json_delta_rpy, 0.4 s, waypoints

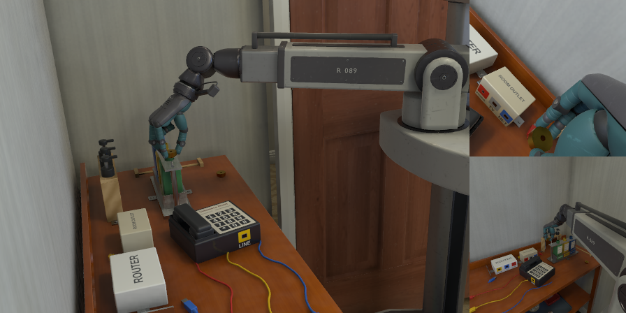R 646 -212 193, 2 3 -100, 98 18 3, 19, tips 14 28 122, 23 63 123, 6 60 122, -8 28 64, -17 31 57. Base. Camera 859 1041 666, -27 -89 -37, -95 31 -7

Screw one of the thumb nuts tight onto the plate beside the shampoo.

{"arm": {"position": {"x": -4.9, "y": -30.9, "z": -16.6}, "rotation": {"roll": 0.1, "pitch": -0.2, "yaw": 12.5}, "grip": 0.05, "thumb": {"thumb_x": 1.5, "thumb_y": 14.6, "thumb_z": -4.8}, "index": {"index_x": -1.1, "index_y": -7.5, "index_z": -1.8}, "middle": {"middle_x": -0.2, "middle_y": -6.8, "middle_z": -2.8}, "ring": {"ring_x": -0.2, "ring_y": -0.2, "ring_z": -1.1}, "little": {"little_x": 0.5, "little_y": 0.0, "little_z": 0.8}}, "base": {"forward": 0.1, "left": -0.1, "turn_left": 0.0}}
